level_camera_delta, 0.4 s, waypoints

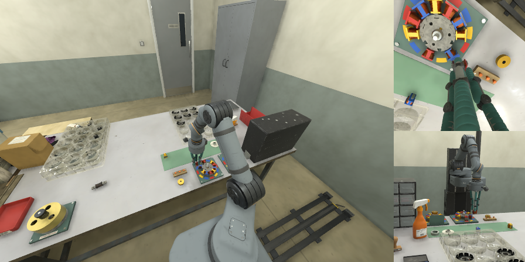R -3 732 549, 0 100 1, 10 1 -100, 22. Base. Camera 821, 0 64 77, 100 0 0

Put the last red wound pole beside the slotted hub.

R531501481499527499478 B500500500
